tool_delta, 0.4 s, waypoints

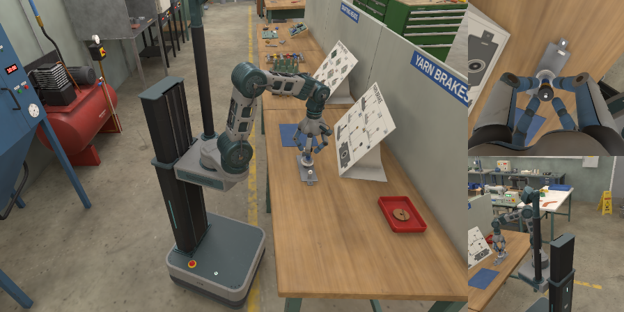R 289 715 970, 0 100 0, -94 0 35, 41, tips 0 -30 158, 30 0 157, 0 30 157, -30 0 157. Base. Camera 827, -3 61 79, 100 4 0

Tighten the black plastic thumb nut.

R499500500500500454501t500499499i501500500m500501500r499500500
